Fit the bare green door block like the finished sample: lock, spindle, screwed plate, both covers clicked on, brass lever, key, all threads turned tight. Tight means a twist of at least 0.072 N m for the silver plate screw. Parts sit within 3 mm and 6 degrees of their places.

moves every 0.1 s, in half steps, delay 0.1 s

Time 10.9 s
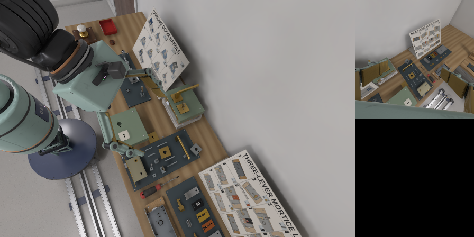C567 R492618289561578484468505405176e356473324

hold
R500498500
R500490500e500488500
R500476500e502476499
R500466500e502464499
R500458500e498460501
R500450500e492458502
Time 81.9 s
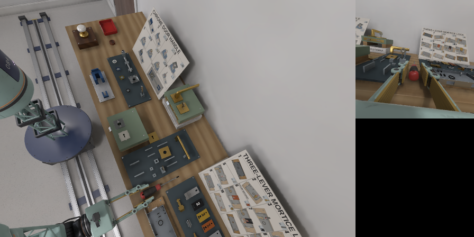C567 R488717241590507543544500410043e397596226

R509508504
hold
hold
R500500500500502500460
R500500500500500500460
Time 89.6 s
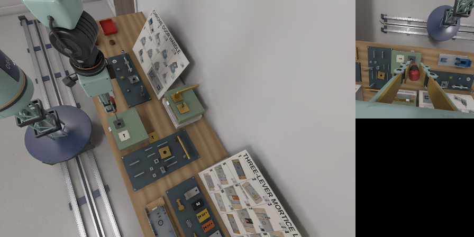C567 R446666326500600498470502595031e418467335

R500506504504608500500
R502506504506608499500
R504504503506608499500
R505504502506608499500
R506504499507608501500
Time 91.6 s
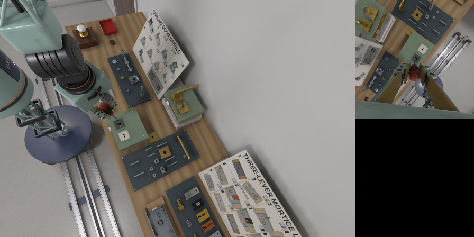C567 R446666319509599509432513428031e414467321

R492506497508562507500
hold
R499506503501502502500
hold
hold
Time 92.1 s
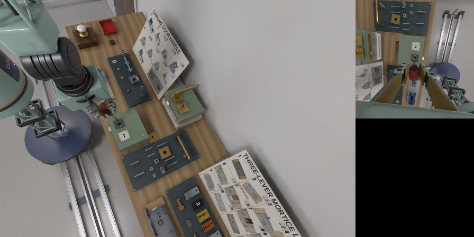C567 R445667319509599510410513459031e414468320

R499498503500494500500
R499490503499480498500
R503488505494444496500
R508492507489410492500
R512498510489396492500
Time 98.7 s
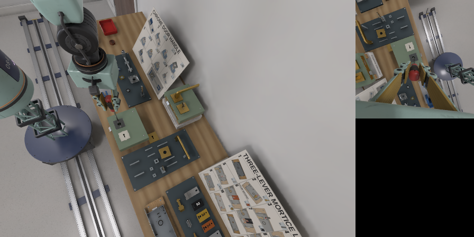C567 R447666326501600494401502512031e419467337

R491504500503608496500
R495504503504608500500
R497504504504608500500
R496504506504608498500
R496504506504608498500
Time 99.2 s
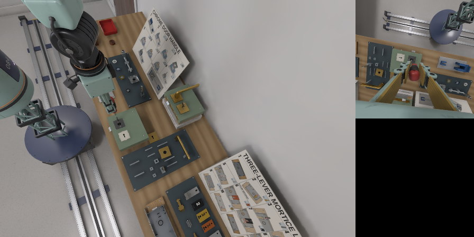C567 R446666326500600497460502592031e418467335

R500504504504608500500
R502504504506606499500
R502504504506608499500
R504504503504608500500
R505504502505606502500
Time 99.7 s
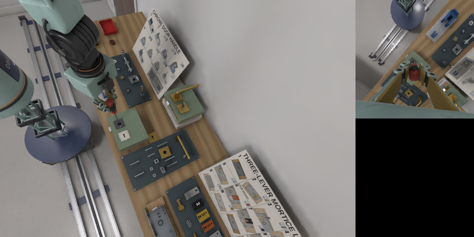C567 R446666327501600501559499581031e418467333

R506504499505608502500
R505504497507610501500
R506504495507608501500
R507504492505608502500
R507504492506610504500
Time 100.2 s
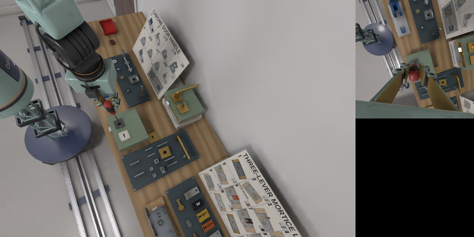C567 R448666326503600505600498491031e417467331

R504504491506610504500
R501504488506610504500
R500504487509610504500
R499504485509610504500
R495504487508610507500
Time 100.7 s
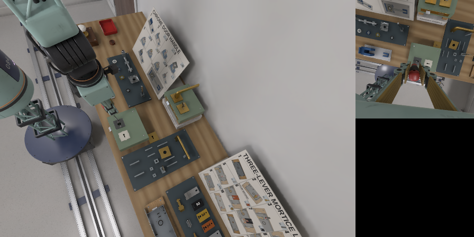C567 R449666323506600508541505409031e416468326

R494506488508610507500
R490506489509612509500
R488506490510610511500
R487506493510608511500
R486506494510600511500
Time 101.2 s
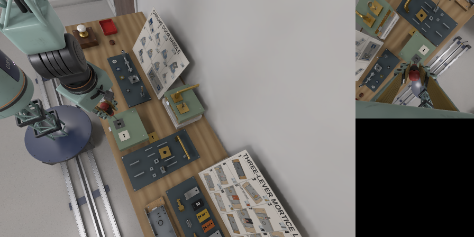C567 R447667320509599509440513421031e415468322

R491504496508562507500
hold
hold
hold
R497496504497494499500
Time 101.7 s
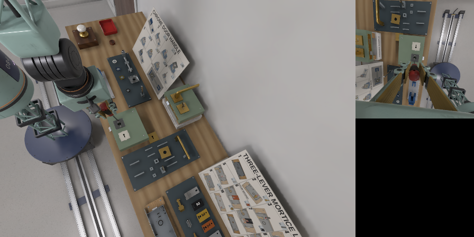C567 R446667319509599510410513459031e414468320

R497490504496482497500
R503490505494446496500
R510494506492408493500
R512498510490394494500
R510496511489390492500
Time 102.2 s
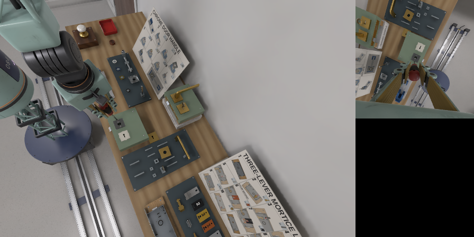C567 R446665320509599509433513427031e413467322

R507496514489392492500
R507498514489394492500
R503500514490392494500
R500500513491392496500
R500498513494392496500
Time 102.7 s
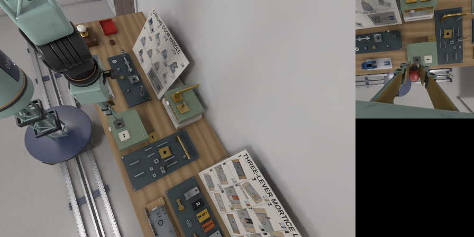C567 R448665323507600507532504405031e415466327

R497498513494392496500
R496500509492392497500
R494500510492392497500
R493500508493392499500
R492502506493392499500
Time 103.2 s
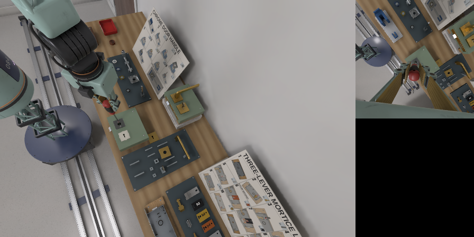C567 R448664326504600505598497481031e416466331

R493502504495392498500
R494500501496394500500
R493500499494392501500
R495500498494394501500
R496500497494394501500
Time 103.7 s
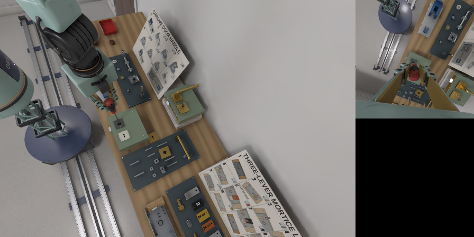C567 R446665327501600502565498576031e416466334

R497500495496394502500
R500500496495394503500
R502500495495392503500
R503498496495392503500
R504498495496394505500
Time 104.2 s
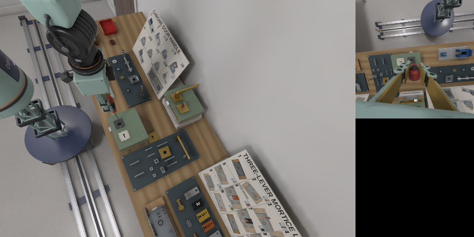C567 R445665326500600498469502595031e417466335

R505498497496394505500
R506500499496394505500
R507498501496392505500
R511498504496394505500
R510498506494392505500
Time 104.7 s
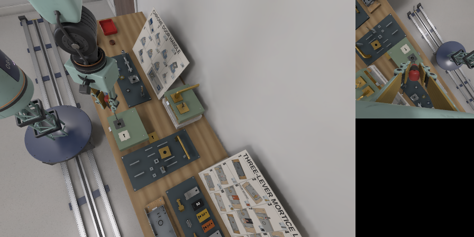C567 R447665326500600494402502521031e418466338

R510500506494392505500
R508500507495392507500
R507500510496392509500
R506500512494392510500
R505500513494392510500
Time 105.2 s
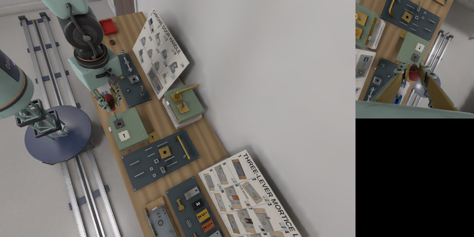C567 R449665328502599490434494425031e419466342

R503500514495394512500
R501500515495394512500
R498502514495392512500
R496500513495400512500
R497500508497438508500
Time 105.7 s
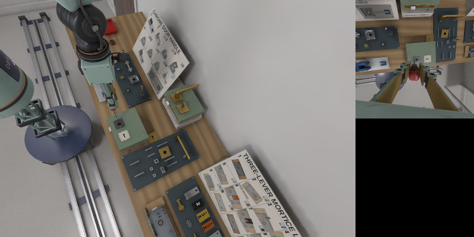C567 R450665332504599487533486406031e420466346

hold
R497502499
R497500499500500500500
hold
hold
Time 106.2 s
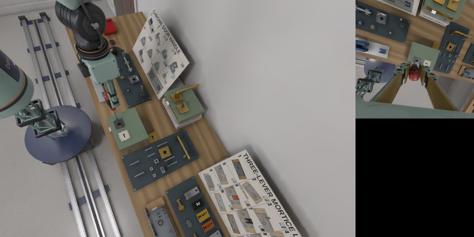C567 R449665332504599487558487419031e420466347

R501504502
R502506504
R504508503500504500500
R504510498502518499500
R504506491504554494500
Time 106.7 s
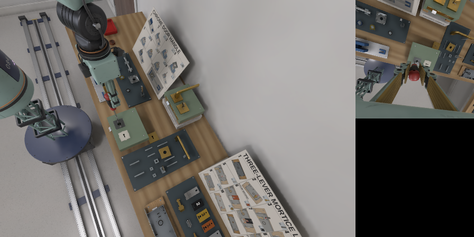C567 R449666333503599487557487419031e421467348

R504504487505590488500
R503504485505608488500
R503502483505610488500
R500502482505610488500
R498502483504610489500
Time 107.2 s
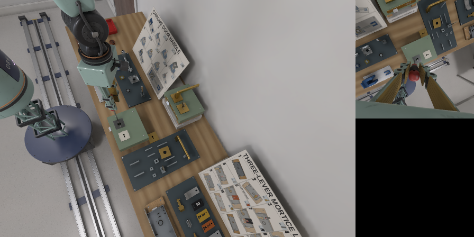C567 R450667330502599489479490403031e421468344

R497502486504610491500
R495502487503610492500
R494502488503610492500
R493504490502610495500
R492504493503610496500
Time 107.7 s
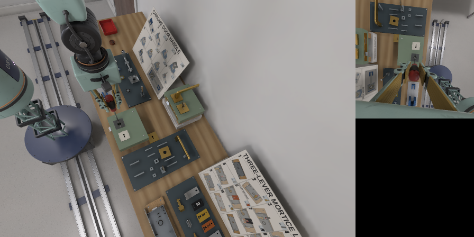C567 R449666326502600493404499471031e419467338

R490504494503608496500
R489504496503608496500
R491504500504608498500
R492504502504608498500
R493504504504608498500
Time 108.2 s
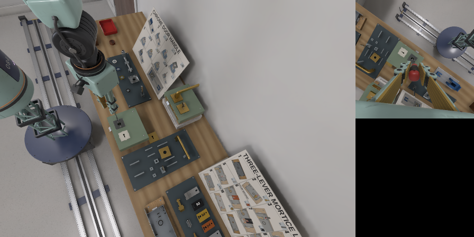C567 R446666325500600496427503568031e418467335

R494504505504608500500
R498504505504608500500
R501504506504608500500
R501504506504608500500
R503504505504608500500
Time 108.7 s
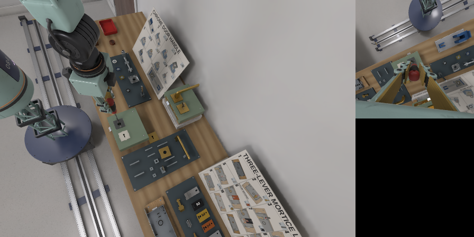C567 R446666326499600499521501598031e418467334

R505504504506606499500
R505504502506608499500
R507504501504608500500
R508504498505608502500
R507504496505608502500
